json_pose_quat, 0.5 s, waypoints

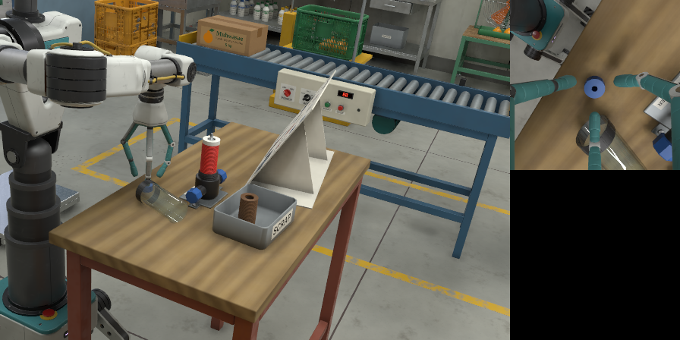R 343 46 40, 0 0 -100, 99 11 0, 55, tips 0 -34 199, 29 17 199, -29 16 200. Camera 1107 -1084 704, -35 84 -41, 89 43 12
{"arm": {"position": [0.343, 0.046, 0.040], "rotation": [0.001, 0.668, 0.744, 0.000], "gripper": 0.055, "thumb": [0.000, -0.034, 0.199], "index": [0.029, 0.017, 0.199], "middle": [-0.029, 0.016, 0.200]}}

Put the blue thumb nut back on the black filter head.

{"arm": {"position": [0.343, 0.046, 0.030], "rotation": [-0.001, 0.668, 0.745, 0.000], "gripper": 0.056, "thumb": [0.000, -0.033, 0.199], "index": [0.030, 0.017, 0.199], "middle": [-0.031, 0.018, 0.200]}}
